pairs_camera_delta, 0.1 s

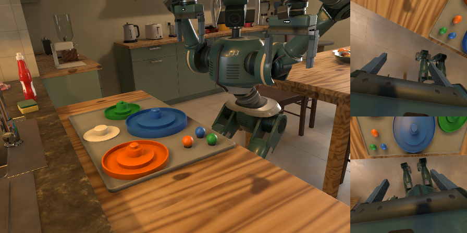R 57 -296 1032, 7 92 38, -65 -25 72, 110. L 315 -155 756, 7 92 38, -65 -25 72, 110. Base. Camera 454, -7 -92 -38

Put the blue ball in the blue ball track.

R: position x=+0 y=+0 z=+0 | L: position x=+0 y=+0 z=+0 | base forward=+5 left=+4 turn_left=+0.4
